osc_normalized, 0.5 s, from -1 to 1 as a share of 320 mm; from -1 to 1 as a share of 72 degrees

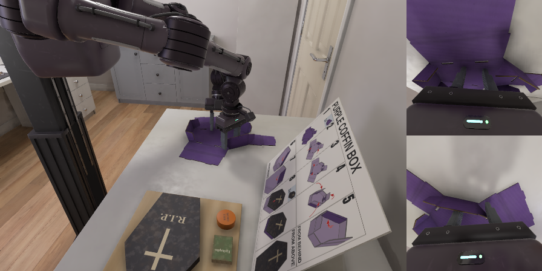R 502 -26 826, 0 0 -100, -79 -61 0, 50. L 466 95 818, -8 -47 -88, 98 -18 0, 38. Base. Camera 388 -748 1320, 2 84 -54, 100 -3 -2

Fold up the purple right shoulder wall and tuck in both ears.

[0.018, 0.046, -0.001, 0.005, 0.000, -0.314, 0.09, 0.000, 0.000, 0.000, 0.000, 0.000, 0.000, 0.31, 0.000, 0.000, 0.000]
